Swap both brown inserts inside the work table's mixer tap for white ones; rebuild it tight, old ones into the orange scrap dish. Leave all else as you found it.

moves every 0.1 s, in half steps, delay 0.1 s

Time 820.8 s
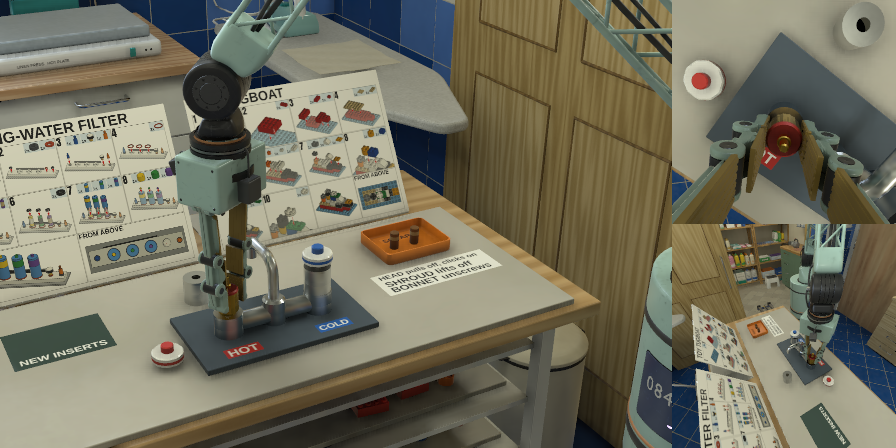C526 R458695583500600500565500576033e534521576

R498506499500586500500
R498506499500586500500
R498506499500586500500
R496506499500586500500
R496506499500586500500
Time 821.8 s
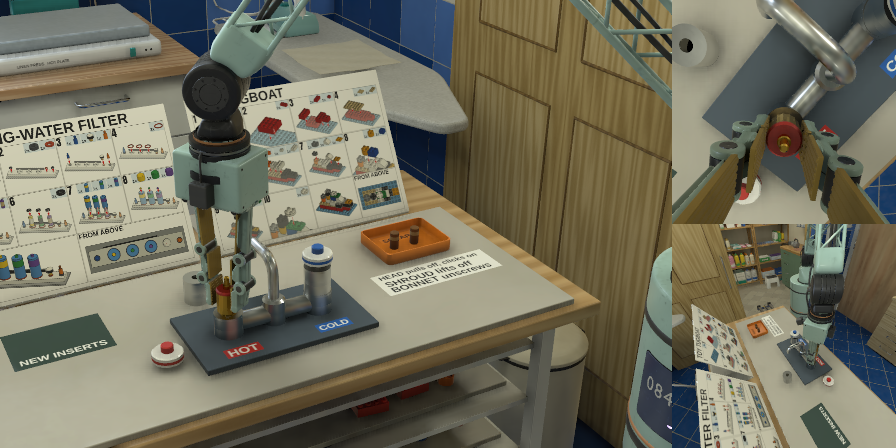C526 R457695583500600500580500440033e534522576

R497506501499586502500
R497506501499586502500
R497506501500582500500
R497506501500554500500
R497504501500524500500
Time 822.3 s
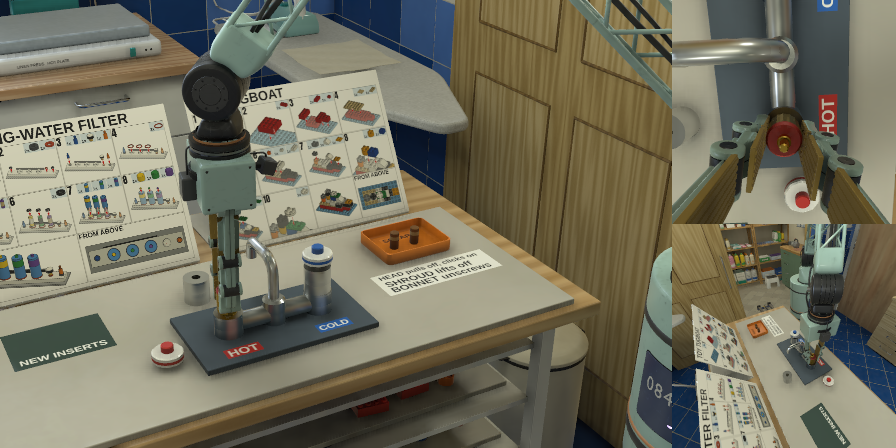C526 R457696583500600500525500403033e534522576

hold
hold
R497506501499500502512
hold
hold
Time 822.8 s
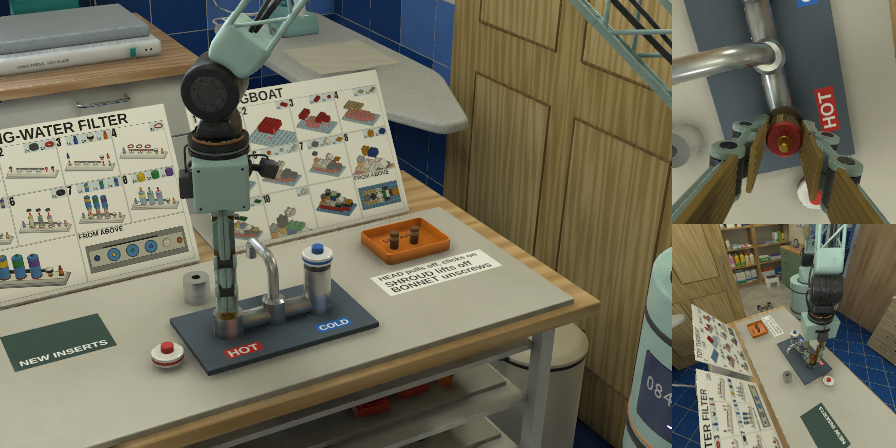C526 R457696583500600500515500401033e534522576

hold
R498504499
hold
R500498500500496500500
R500500500500470500500
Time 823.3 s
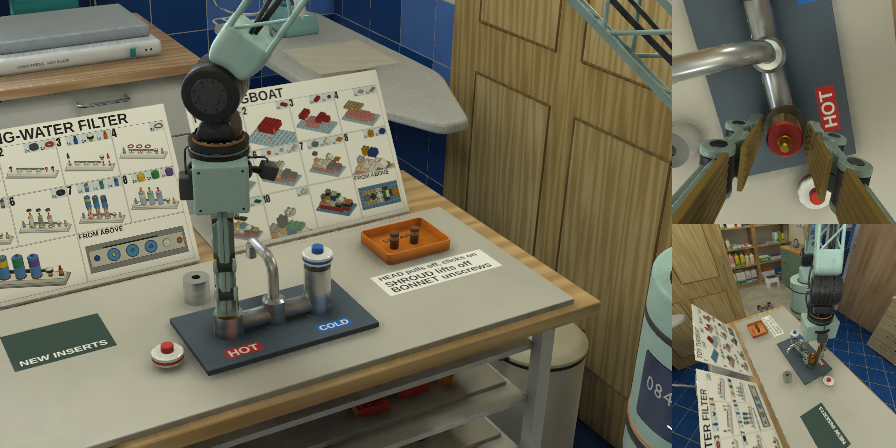C526 R457696583500600500515500401046e533522576

R500500500500438500500
R500500500500420500500
R500498500500416500500
R500498500500416500500
R500500500500414500500
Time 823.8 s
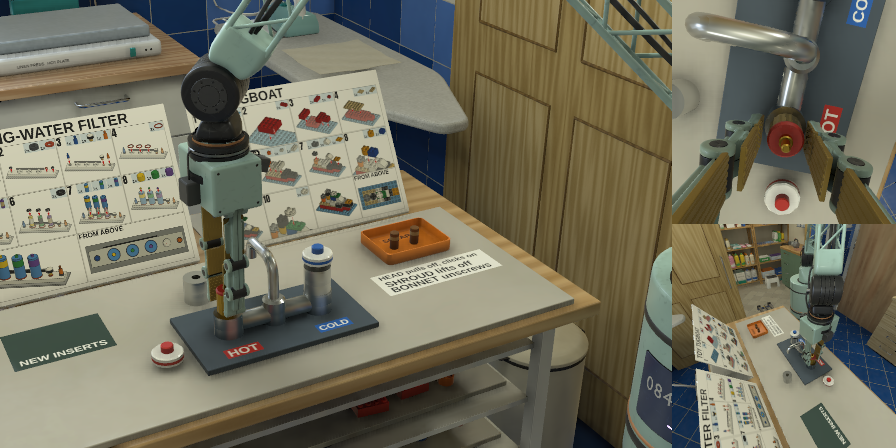C526 R457696583500600500567500426045e533522576

R500500500500416500500
R500500500500416500500
R500500500500416500500
R500500500500416500500
R500500500500416500500
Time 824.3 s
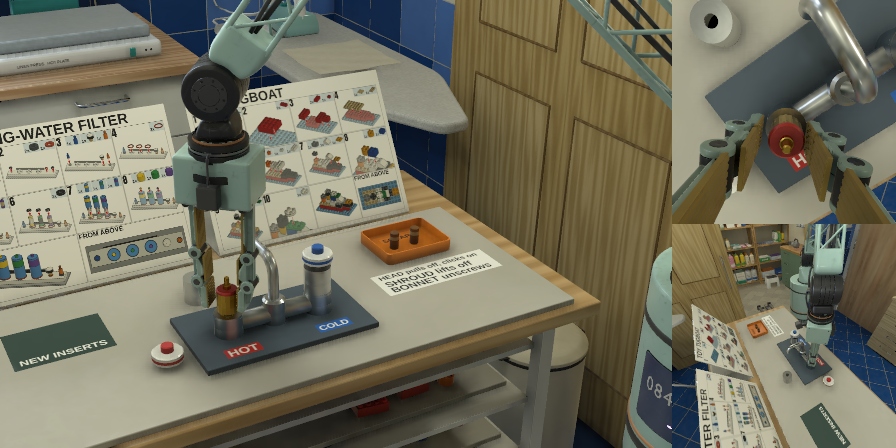C526 R457696583500600500600500492045e533522576

R502498501500416500500
R500500500500416500500
R500500500500416500500
R500500500500416500500
R500500500500416500500
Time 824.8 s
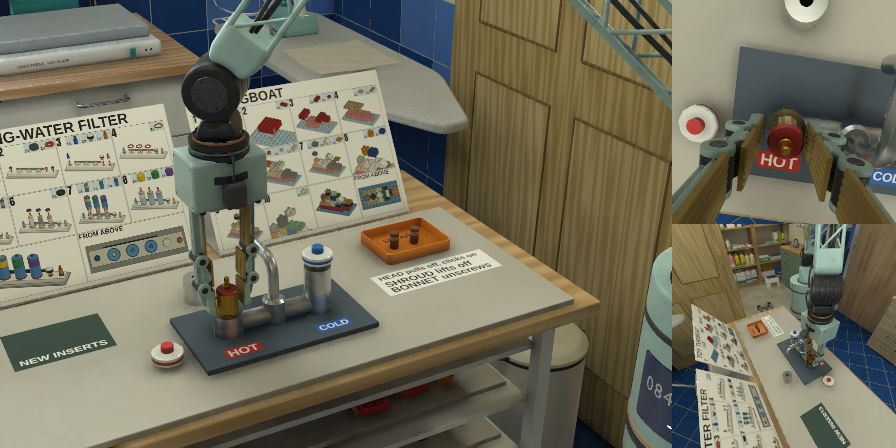C526 R457696583500600500578500563046e533522576

R500500500500416500500
R500500500500416500500
R500500500500416500500
R500498500500416500500
R500500500500416500500
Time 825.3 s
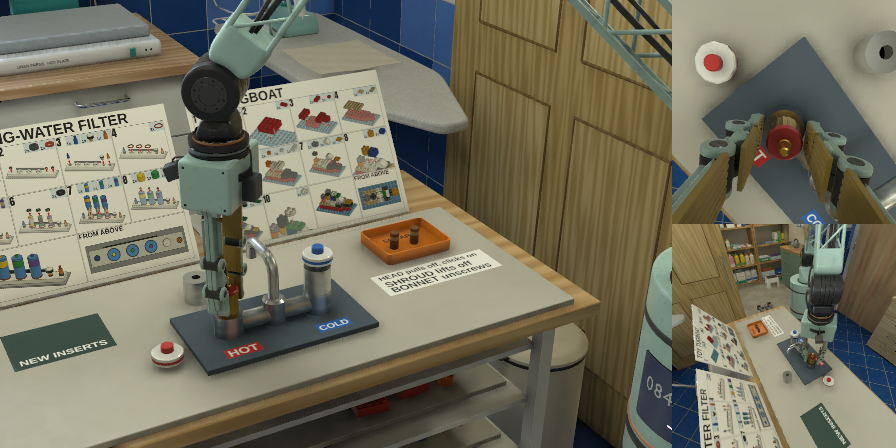C526 R457696583500600500521500598045e533522576

R502500501500416500500
R502500501500416500500
R500500500500416500500
R500500500500416500500
R500500500500416500500
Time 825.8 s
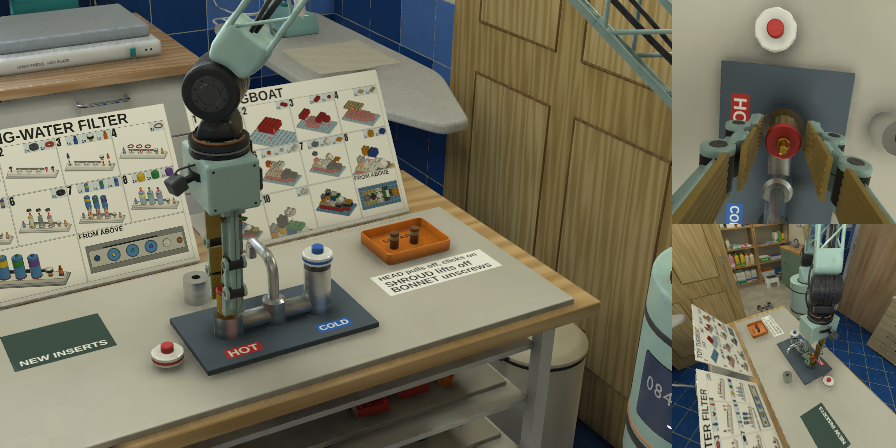C526 R457696583500600500442500582045e534522576

R500498500500416500500
R500498500500416500500
R500500500500416500500
R500500500500416500500
R500500500500416500500
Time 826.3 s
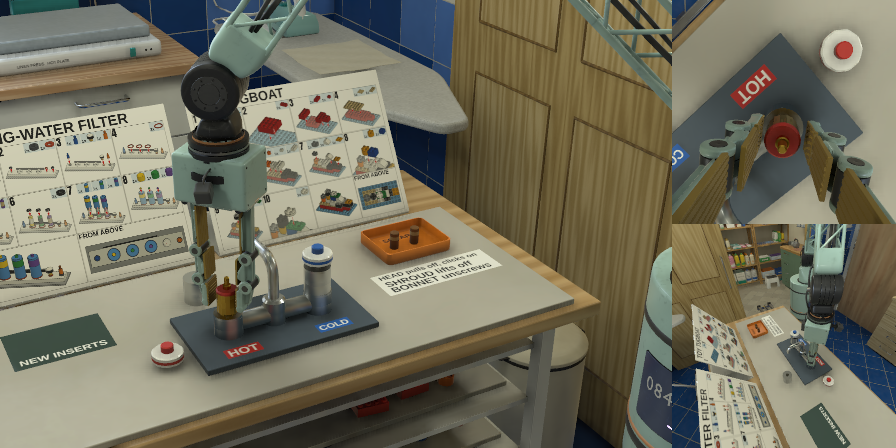C526 R457696583500600500402500520045e534522576

R500500500500416500500
R500500500500416500500
R500500500500416500500
R500500500500416500500
R502500501500420500500
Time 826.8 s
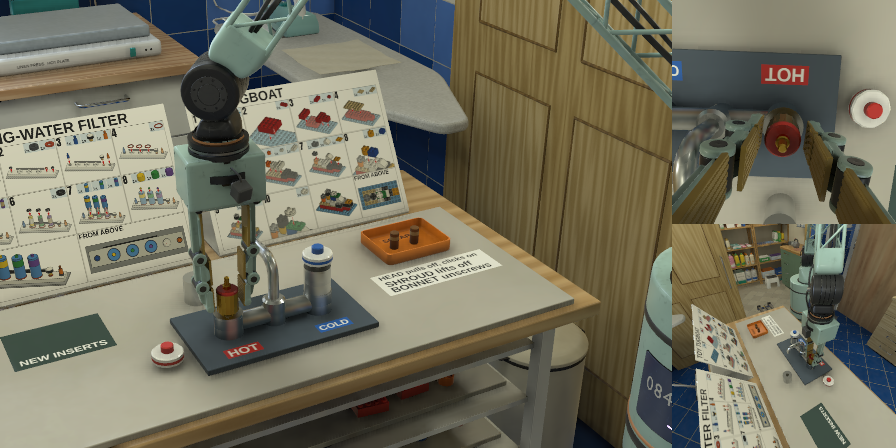C526 R457696583500600500415500447045e534522576

R500500500500446500500
R500500500500478500500
hold
R500500500500500500460
R500500500500500500460
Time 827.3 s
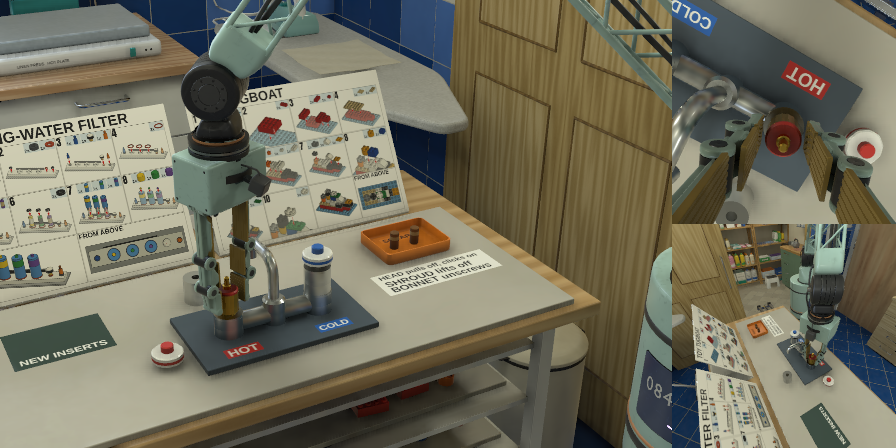C526 R457696583500600500436500423046e534522576

R500500500500500500460
R500500500500502500463
hold
hold
hold
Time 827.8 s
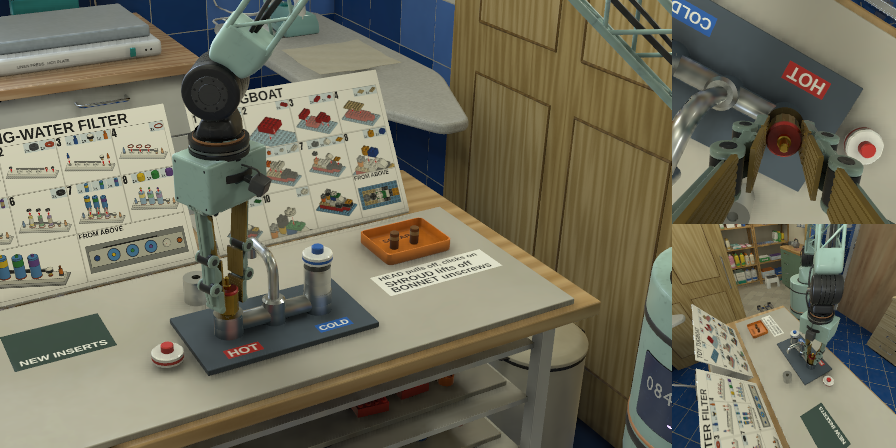C526 R457696583500600500436500423033e534522576

hold
R501500498500532500500
R501500498500566500500
R501500498500584500500
R501500498500586500500
R499500497500586500500
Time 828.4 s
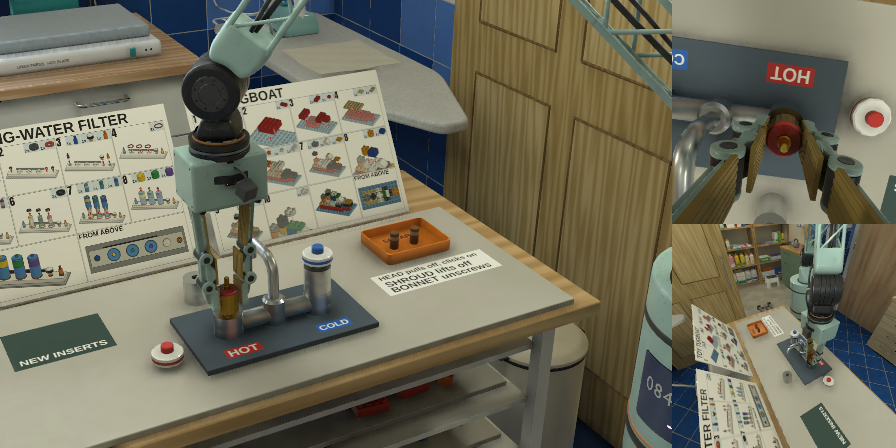C526 R457696584500600500406500465033e534522576

R499500497500586500500
R499500497500586500500
R499500497500586500500
R499500497500586500500
R498500499500586500500
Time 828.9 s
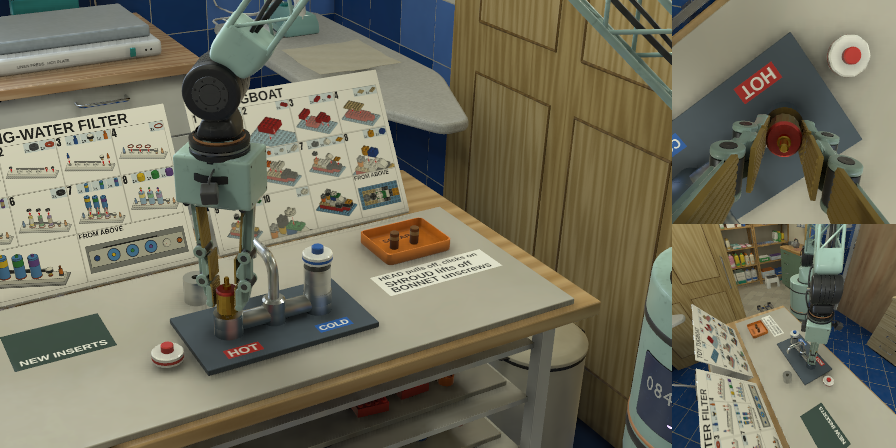C526 R457696584500600500408500539033e534522576

R498500499499586502500
R496500499499586502500
R496500499500586500500
R496500499500586500500
R496500499499586502500
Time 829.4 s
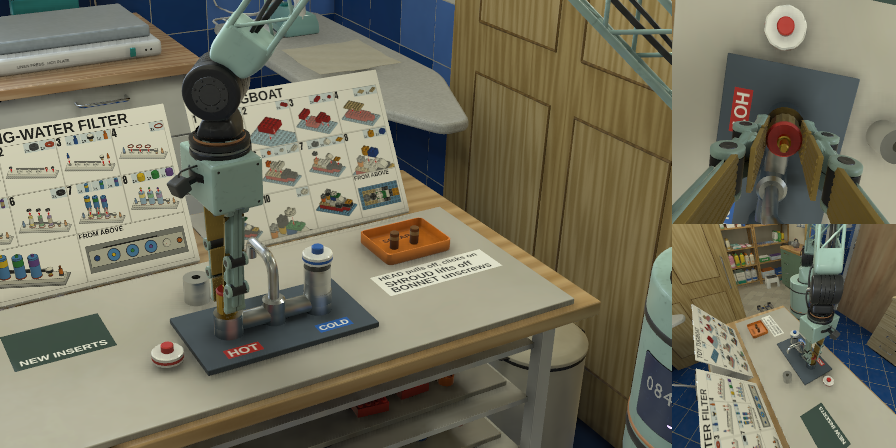C526 R458696583501600500460500592033e534522576

R496500499499586502500
R496500499499584502500
R496500499500586500500
R496500500500586500500
R496500500502586501500
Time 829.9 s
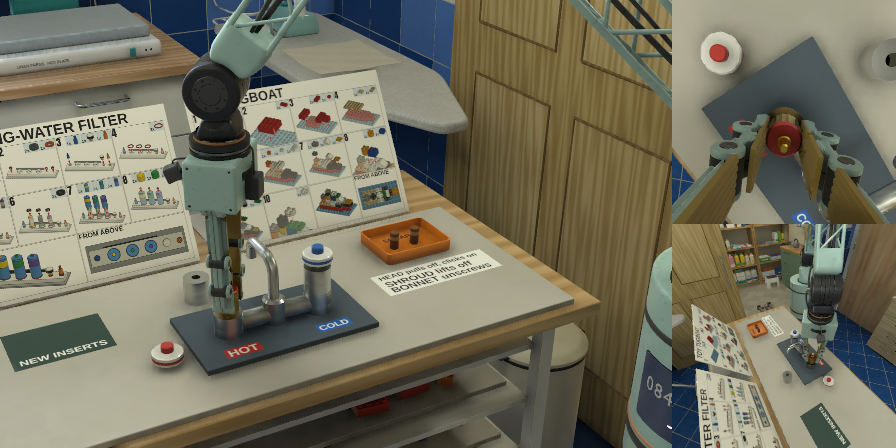C526 R458696583501600500534500594033e533522576

R497500501501586503500
R497500501501586503500
R497500501502586501500
R497500501500586500500
R497500501500584500500
